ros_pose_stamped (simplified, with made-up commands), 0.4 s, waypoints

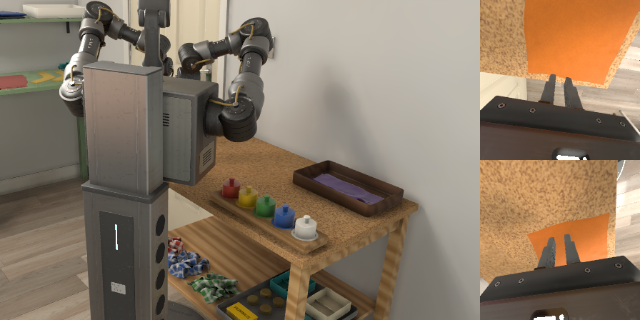R 355 15 110, 0 0 -100, -82 57 -1, 18. L 480 181 110, 0 0 -100, -82 58 0, 18. Base. Camera -1229 -647 687, 89 26 -36, 30 -95 6
right_pose: {position: {x: 0.3550, y: 0.0149, z: 0.1095}, orientation: {x: -0.465, y: 0.885, z: -0.003, w: 0.001}}
right_gripper: {position: 0.0182}
left_pose: {position: {x: 0.4795, y: 0.1814, z: 0.1100}, orientation: {x: 0.461, y: -0.887, z: 0.000, w: 0.001}}
left_gripper: {position: 0.0178}
base: {forward: 0.0000, left: 0.0000, turn_left: 0.000}

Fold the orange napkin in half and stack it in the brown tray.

right_pose: {position: {x: 0.3557, y: 0.0133, z: 0.1104}, orientation: {x: -0.465, y: 0.885, z: -0.002, w: 0.001}}
left_pose: {position: {x: 0.4805, y: 0.1787, z: 0.1105}, orientation: {x: 0.461, y: -0.887, z: 0.000, w: 0.001}}
base: {forward: 0.0000, left: 0.0000, turn_left: 0.050}
